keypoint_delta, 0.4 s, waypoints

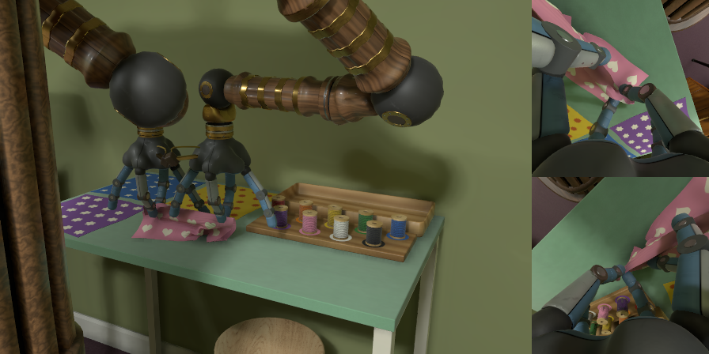R -97 381 1048, 0 100 0, 28 0 96, 0, tips 0 0 176, 116 0 177, 0 19 177, -116 0 177. L -263 394 1131, 0 100 0, -28 0 -96, 0, tips 0 10 179, 129 0 171, 0 -10 179, -116 0 176. Base. Camera 1232, 0 27 96, 100 0 0

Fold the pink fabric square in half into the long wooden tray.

R502463502499500496502500504t500510493i500500500m500482490r500500500 L502463503500500501500500501t500483490i501500499m500524485r501500501 B500500500
